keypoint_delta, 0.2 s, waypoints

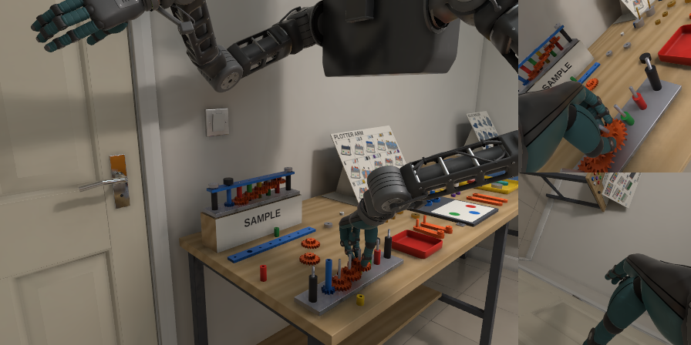R -322 -84 662, -87 44 21, -16 15 -98, 96, tips 15 -12 123, 21 106 124, 4 106 125, -13 107 122. L 227 396 779, -1 100 0, 33 0 -94, 21, tips 16 -28 124, 24 -65 126, 6 -62 125, -10 -42 57. Base. Camera 451, 0 23 97, 100 2 0

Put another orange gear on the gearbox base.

R499499500502503500502503500 L500501500495500514505500486t500498500i500501500m500501500r500500501 B500500500
